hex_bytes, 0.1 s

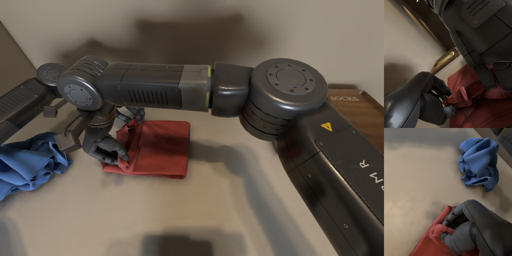R -178 386 225, 44 90 0, -90 44 -1, 9, tips 15 36 124, 21 60 125, 4 60 125, -13 60 122, -28 61 109. L -172 386 364, 44 90 0, -90 44 0, 11, tips 15 -35 124, 21 -61 125, 4 -61 125, -12 -60 122, -27 -60 109. Base. Head 0 36. Camera 1212, 2 76 65, 100 -3 0

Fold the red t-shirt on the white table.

80381F7F27B57F4804B768008008008008008008008008007FA8188008008218007FF8227F47C07FD800B23800800800800800800800800800800800800800800800800800800800800
